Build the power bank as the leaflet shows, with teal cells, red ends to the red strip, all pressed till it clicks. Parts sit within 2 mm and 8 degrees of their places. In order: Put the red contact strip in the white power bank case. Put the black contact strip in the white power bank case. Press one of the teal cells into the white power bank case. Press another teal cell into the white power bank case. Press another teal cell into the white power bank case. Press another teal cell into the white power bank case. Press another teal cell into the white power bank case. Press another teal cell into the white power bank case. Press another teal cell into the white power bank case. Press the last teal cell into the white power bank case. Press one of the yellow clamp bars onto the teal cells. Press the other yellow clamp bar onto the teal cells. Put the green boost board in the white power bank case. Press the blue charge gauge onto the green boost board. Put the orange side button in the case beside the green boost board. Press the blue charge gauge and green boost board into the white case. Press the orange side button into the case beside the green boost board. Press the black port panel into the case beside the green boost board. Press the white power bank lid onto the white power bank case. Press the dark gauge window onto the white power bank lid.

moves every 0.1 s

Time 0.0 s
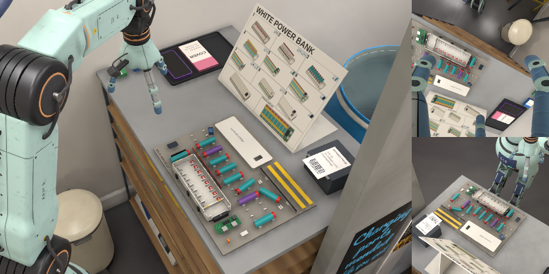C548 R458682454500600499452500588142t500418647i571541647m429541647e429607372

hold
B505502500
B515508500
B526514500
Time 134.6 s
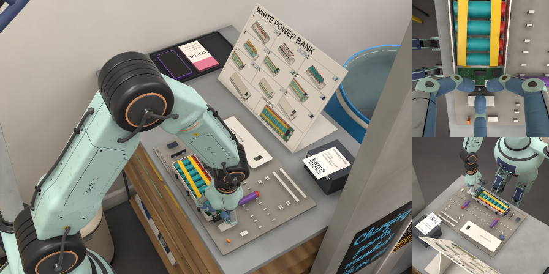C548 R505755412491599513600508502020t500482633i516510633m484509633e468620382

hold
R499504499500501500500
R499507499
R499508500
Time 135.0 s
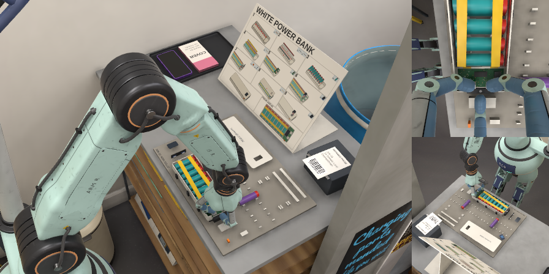C548 R504757412491599514600509501020t500483632i515509632m484509632e469620383

R500507500
R500508500t500499501i500500501
R500510500i501500502
hold
Rt500498504
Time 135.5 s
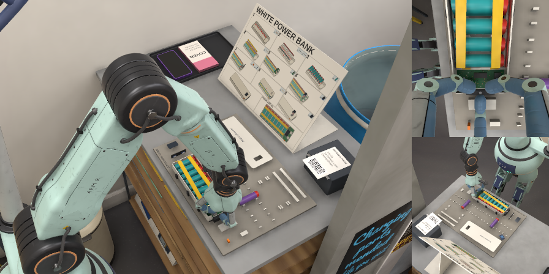C548 R504757412491599514600509501018t500483630i514508630m484509632e470621383

Rt500497504i502501504
Rt500497505i502501505
R500507500t500494505i505503505m498501500
R499497500t500493506i506503506
R499487503500497499500t500492506i507504506m498501500
R499480514500486497500
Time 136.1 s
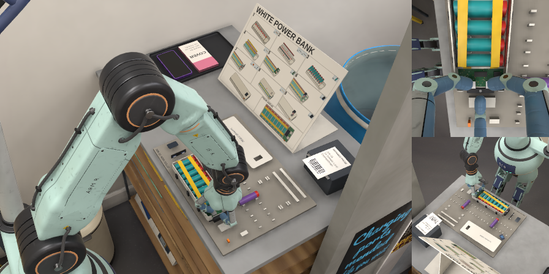C548 R504755412492599514600508502027t500477635i519511635m483510633e467620382

R498480526500475496500t500501498i500500498
R498488533500469495500t500503497i498499497
R499496536501467495500t500503497
R499499537501465495500i498499499
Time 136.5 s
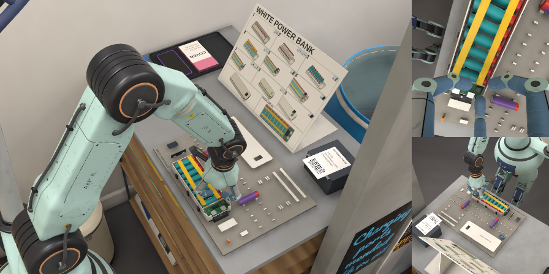C548 R503749425493599511590501544026t500478633i519511633m482510633e464619387

R498500536500465496500
R497500536500466496500
R497500537501466496500
R498500536501466496500
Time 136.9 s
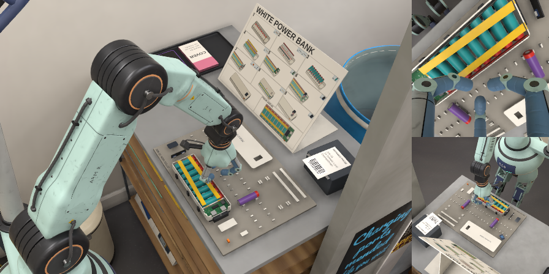C548 R502749441495600508555496583025t500479632i518510633m482510633e464622395

R499500536500465496500
R498500536500466496500
R498500536500466497500
R498501536500465497500
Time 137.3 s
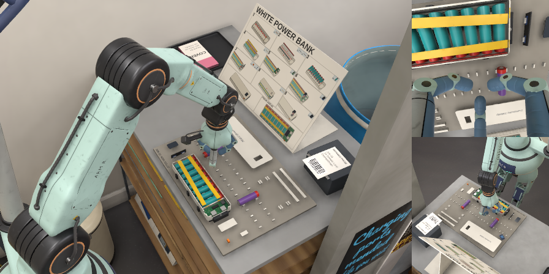C548 R501749457496600505505495600025t500479632i517510633m482510633e464627404

R498501536500466497500
R498500537499465497500
R498500536499466497500
R498500535500466498500
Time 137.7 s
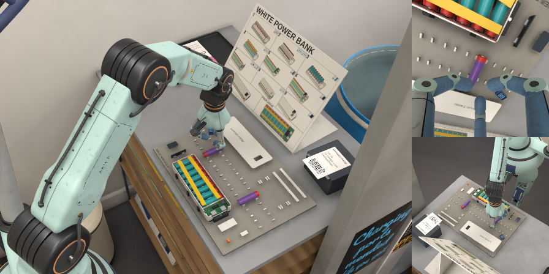C548 R500749473498600502455497589025t500479632i517510633m482510633e464634413

R498500536499465498500
R498502536499466498500
R498506534499468499500
R498513524499477499500
